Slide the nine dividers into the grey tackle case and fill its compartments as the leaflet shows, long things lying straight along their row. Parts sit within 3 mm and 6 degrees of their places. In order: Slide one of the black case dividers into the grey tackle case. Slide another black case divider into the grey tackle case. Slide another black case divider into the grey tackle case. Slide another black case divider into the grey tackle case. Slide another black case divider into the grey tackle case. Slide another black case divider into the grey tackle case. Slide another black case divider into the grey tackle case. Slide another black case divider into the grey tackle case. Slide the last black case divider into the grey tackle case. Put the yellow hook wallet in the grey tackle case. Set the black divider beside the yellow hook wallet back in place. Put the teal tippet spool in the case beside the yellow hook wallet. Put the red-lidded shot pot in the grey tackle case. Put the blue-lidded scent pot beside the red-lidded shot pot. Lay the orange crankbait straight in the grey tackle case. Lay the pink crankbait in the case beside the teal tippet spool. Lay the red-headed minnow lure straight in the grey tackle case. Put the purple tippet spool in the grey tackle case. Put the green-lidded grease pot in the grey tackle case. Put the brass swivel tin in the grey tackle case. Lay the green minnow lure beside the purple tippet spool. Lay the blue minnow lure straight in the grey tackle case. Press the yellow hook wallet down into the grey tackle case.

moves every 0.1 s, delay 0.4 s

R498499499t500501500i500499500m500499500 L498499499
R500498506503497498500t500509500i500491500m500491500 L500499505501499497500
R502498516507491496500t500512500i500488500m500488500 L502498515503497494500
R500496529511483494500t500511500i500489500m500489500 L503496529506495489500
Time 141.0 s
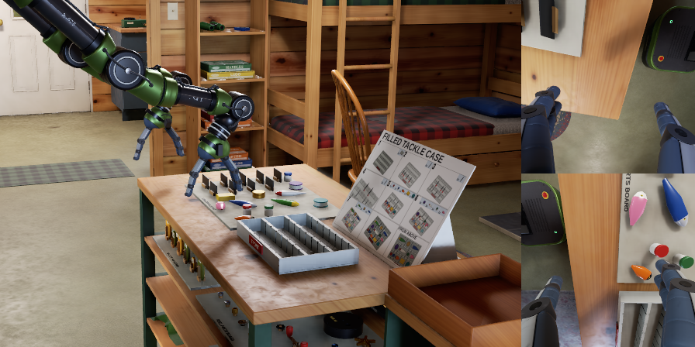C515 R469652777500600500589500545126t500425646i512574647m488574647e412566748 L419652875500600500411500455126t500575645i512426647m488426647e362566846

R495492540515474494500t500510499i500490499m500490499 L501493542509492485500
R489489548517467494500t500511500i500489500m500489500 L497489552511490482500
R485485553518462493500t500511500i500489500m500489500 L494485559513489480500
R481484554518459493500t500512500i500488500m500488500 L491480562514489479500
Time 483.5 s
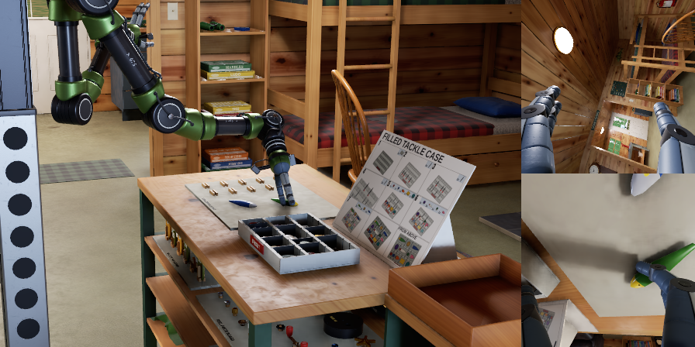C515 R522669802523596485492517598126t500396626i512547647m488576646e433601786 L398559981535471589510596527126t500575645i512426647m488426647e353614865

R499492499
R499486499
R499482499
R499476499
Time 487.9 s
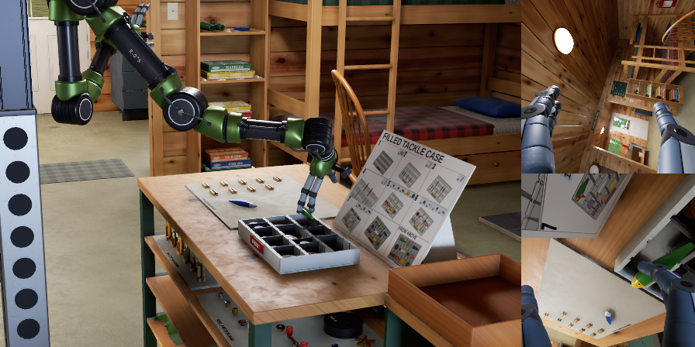C515 R540657773490596526448517416126t500396626i512549646m488576646e452592755 L398558981535471589510596527126t500575645i512426647m488426647e353614865

hold
hold
hold
hold
hold
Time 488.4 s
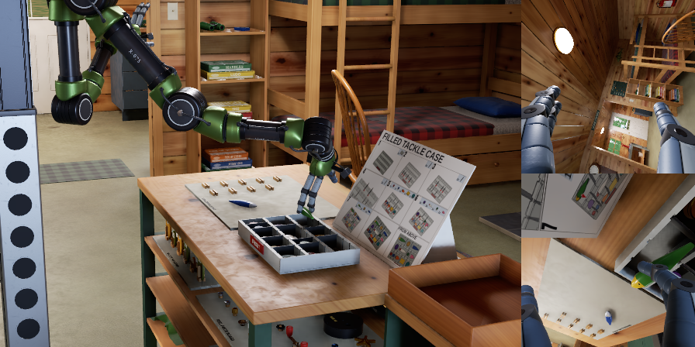C515 R540657773490596525448517416126t500396626i512549646m488576646e451593755 L398558981535471589510596527126t500575645i512426647m488426647e353614865

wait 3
R499501499500502500500
R500504497501503500500
R500508497501503500500
R500510497500503500500
R499511499
R499511499
R499510500500500500500
R499508500
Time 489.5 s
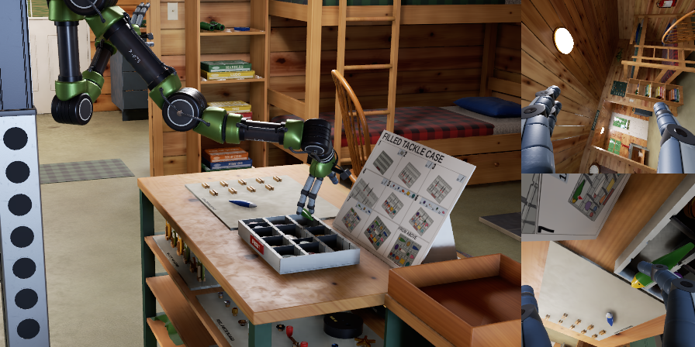C515 R540659772491596526446517417126t500396626i512549646m488576646e451593755 L398558981535471589510596527126t500575645i512426647m488426647e353614865

R499509500
R498511500
R499513500
R499513500
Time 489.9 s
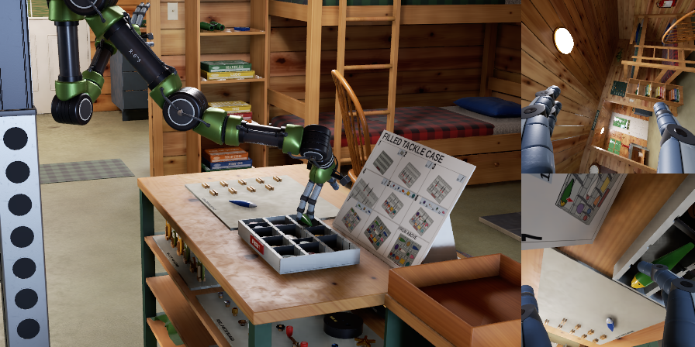C515 R540662772491596526445517418126t500396626i512549646m488576646e452592755 L398558981535471589510596527126t500575645i512426647m488426647e353614865

R499511500
R499509500
hold
hold
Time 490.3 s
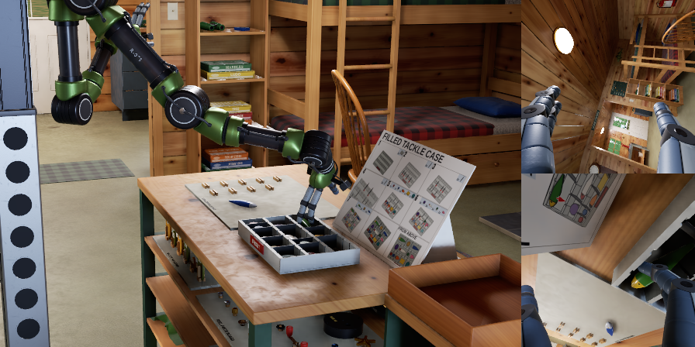C515 R540666772491596526445517418126t500396626i512549646m488576646e453591754 L398558981535471589510596527126t500575645i512426647m488426647e353614865

hold
hold
Ri500496500m500504498
Ri500493500m500507497
